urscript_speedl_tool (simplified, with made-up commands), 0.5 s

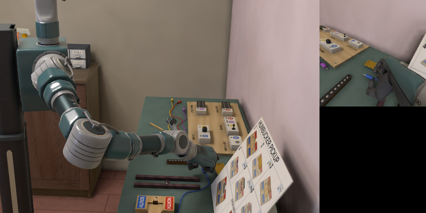R 154 689 1313, 3 88 48, 97 -14 20, 13, tips 17 27 106, 18 66 108, 6 43 74, -10 40 66, -22 39 60. Base. Camera 713, 1 34 94, 100 -2 0

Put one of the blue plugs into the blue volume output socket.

speedl(in_tool([-0.002, -0.003, 0.007, 0.01, 0.01, 0.00]), a=5)
rq_move(221)
set_thumb([0.000, 0.000, 0.000])
set_index([0.000, 0.000, 0.000])
set_middle([0.000, 0.000, 0.000])
set_ring([0.000, 0.000, 0.000])
set_little([0.000, 0.000, 0.000])
set_base([0.000, 0.000, 0.000])
